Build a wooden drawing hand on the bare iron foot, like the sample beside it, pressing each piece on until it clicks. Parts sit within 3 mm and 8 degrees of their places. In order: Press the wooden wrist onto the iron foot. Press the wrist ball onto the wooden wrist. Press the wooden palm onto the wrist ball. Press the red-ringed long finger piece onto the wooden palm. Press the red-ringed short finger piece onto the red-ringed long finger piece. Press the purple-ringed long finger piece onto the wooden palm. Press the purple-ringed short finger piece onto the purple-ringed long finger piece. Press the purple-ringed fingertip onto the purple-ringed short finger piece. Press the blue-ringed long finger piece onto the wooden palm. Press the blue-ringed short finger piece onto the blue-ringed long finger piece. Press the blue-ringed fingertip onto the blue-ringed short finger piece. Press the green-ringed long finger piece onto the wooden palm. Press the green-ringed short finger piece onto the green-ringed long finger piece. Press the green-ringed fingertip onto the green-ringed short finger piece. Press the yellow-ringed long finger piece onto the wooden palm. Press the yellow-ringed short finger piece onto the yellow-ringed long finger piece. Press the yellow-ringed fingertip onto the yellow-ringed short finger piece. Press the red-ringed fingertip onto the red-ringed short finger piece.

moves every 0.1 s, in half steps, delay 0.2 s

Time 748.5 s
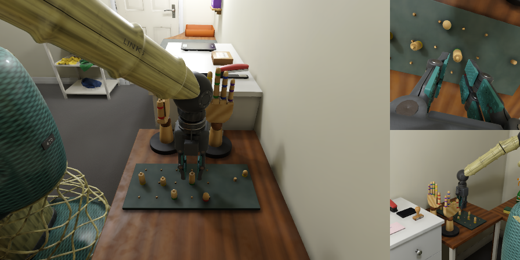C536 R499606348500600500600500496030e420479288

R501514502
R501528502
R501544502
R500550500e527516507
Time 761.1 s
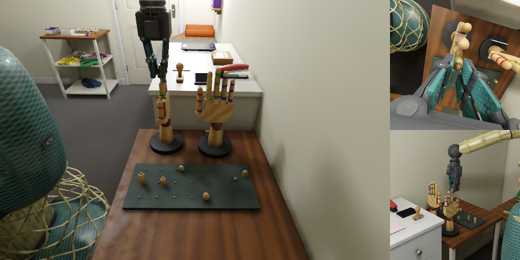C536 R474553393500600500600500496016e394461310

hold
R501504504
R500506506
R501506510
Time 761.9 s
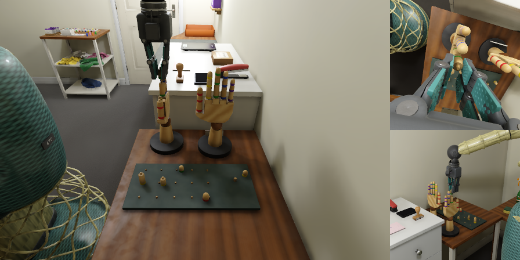C536 R475555395500600500600500496016e395461312

R499510498
R500510500
R501512502
R501512502e507504496
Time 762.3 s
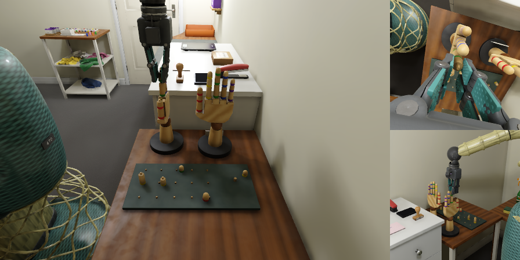C536 R475557395500600500600500496016e396461312

R498512501
R500518500
R500522500
R501500502500500500500
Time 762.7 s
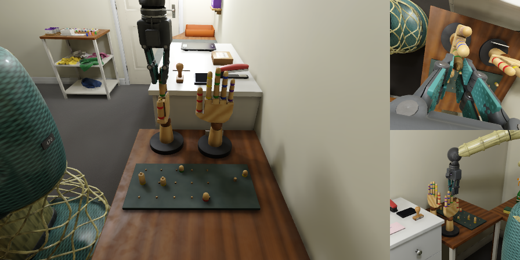C536 R475558395501600501600499496016e396461311

hold
hold
hold
hold
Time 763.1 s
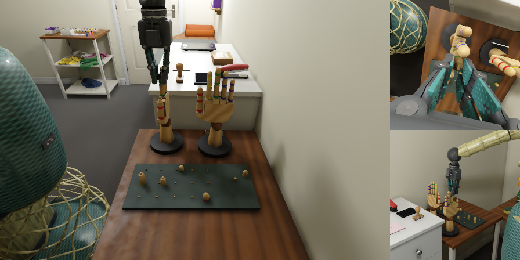C536 R475558395500600501600500496016e396461312

hold
R500500500500500500511
R500500500498500501500
hold
hold
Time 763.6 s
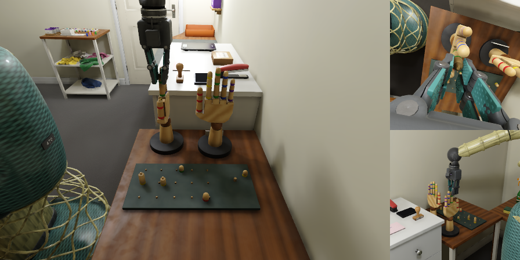C536 R475558395500600500600500496020e396461312

R500500500
R499492498
R500480494
R500464485
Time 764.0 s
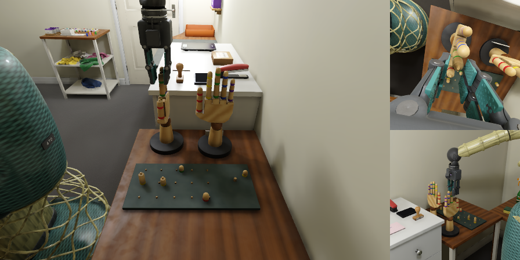C536 R475558395500600500600500496027e396461312

R501452475e486498471
R510470460
R520508445
R532546433
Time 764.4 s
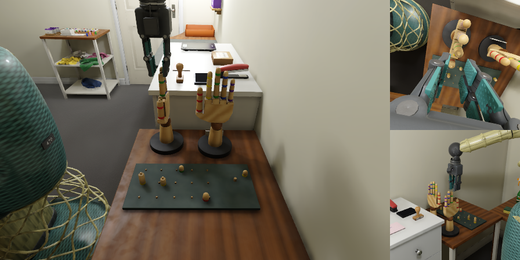C536 R475550391500600500600500496027e394461309

R539570423e531520454
R542582416e538526448
R541584414e535528453
R536592426e536526465
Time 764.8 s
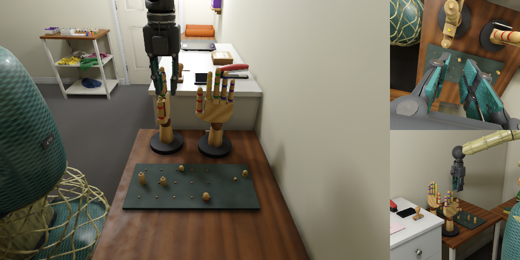C536 R484563373500600500600500496027e399465297

R528604443e542526478
R519616464e548526495
R510624483e553526511
R503616497e551524521
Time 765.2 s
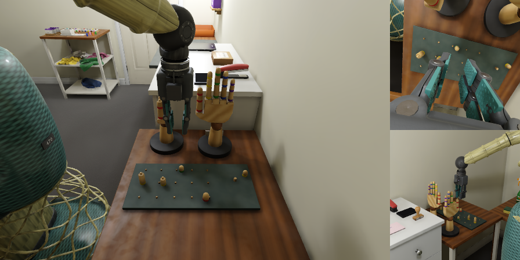C536 R490582361500600500600500496027e406469292

R499604502e548522524
R498578501
R498550501
R501524502
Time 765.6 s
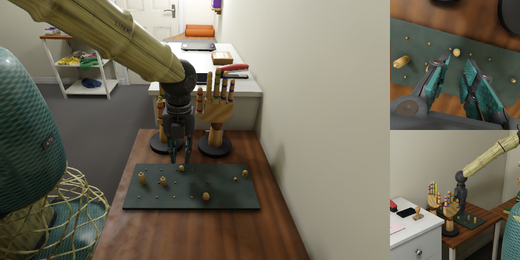C536 R490608360500600500600500496027e419476297

hold
R500500500
hold
hold
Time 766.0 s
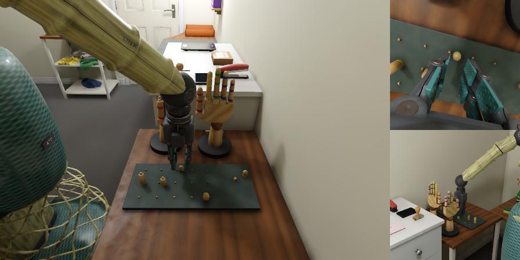C536 R490611360500600500600500496027e421477299

R498506501
R498514501
R500524500
R500534500e519514503
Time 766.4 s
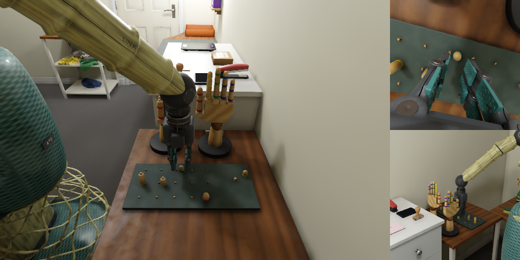C536 R490613360500600500600500496027e421477299

R500534500
R500526500
R500514500
hold
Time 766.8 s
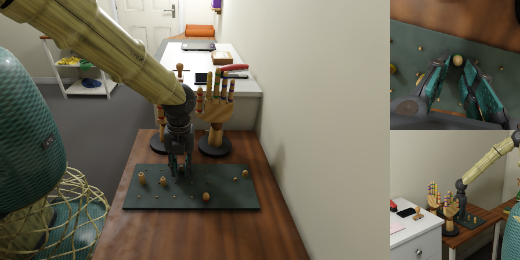C536 R490619360500600500600500496027e425479300

R500502500
R500500500500500500473
hold
hold
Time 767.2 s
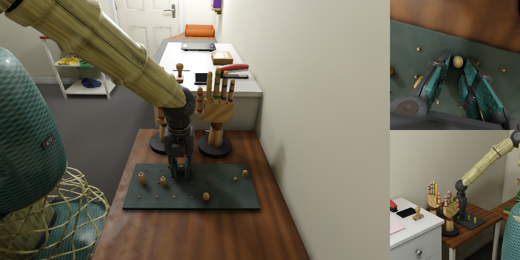C536 R490620360500600500600500496027e425480301

hold
hold
hold
R499488502
R499472502
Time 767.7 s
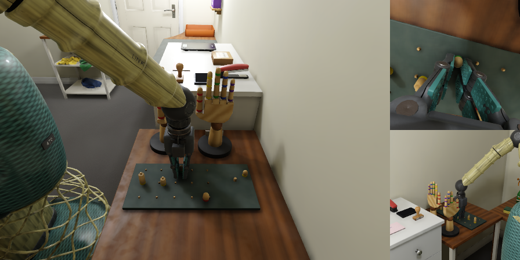C536 R490620360500600500600500496014e425480301

R500446500e474484480
R500424500e462480473
R498402501e451476472
R497388503e444472476
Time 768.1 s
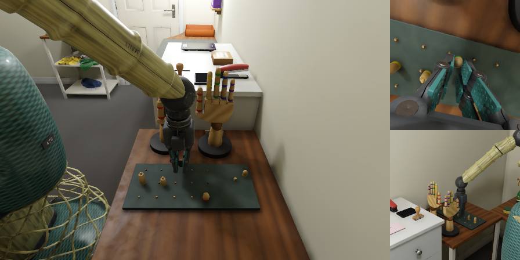C536 R490609360500600500600500496014e420476297

R493382514e444470484
R485386529e449472497
R475394546e453472511
R468400558e456472522
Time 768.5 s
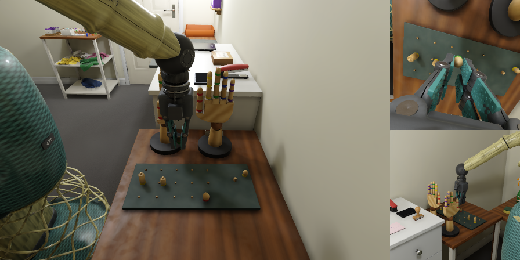C536 R489588362501600500600499496014e410472294

R465402563e458472528
R464404566e460476527
R463406564e462478529
R465410563e467480530
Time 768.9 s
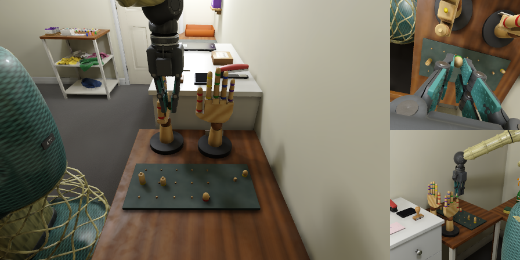C536 R481563375500600500600499496014e398464299

R472426564
R479448560
R490476546
R496494532
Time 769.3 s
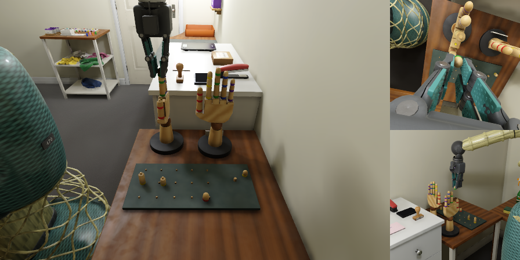C536 R475547389500600499600500496014e392460306

R500502516
hold
hold
hold
